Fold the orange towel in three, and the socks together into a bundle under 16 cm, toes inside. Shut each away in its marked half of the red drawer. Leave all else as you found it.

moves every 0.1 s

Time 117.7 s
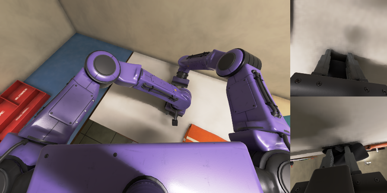C564 R552665326474558422595500468030e579573312 L545669303500600500409500541039e475568304

R503498513
R504499517
R503502515499500500500
R501505507499500500500
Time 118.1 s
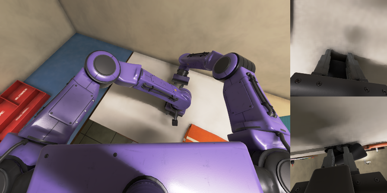C564 R553664330473557422595500468025e578578311 L545669303500600500409500541039e475568304

R498507499
R496506492
R495503489
R496501491
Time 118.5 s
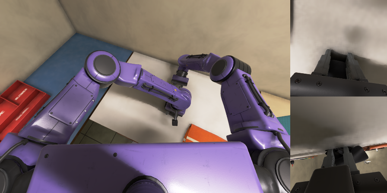C564 R552667329473556421595500468025e577579311 L545669303500600500409500541039e475568304

hold
hold
hold
hold
R500500500500500500475
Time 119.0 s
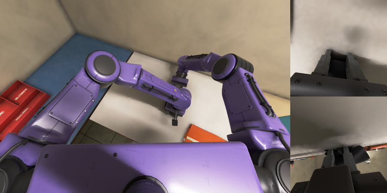C564 R551667328473556421595500468025e577578311 L545669303500600500409500541039e474568304

hold
hold
hold
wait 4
R499499497
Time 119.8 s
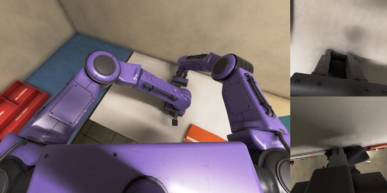C564 R552667328473556421595500468002e577578311 L545669303500600500409500541039e474568304

R497498492498500500500
R496496487497500501500
R496494485496500501500
R496492484496500502500
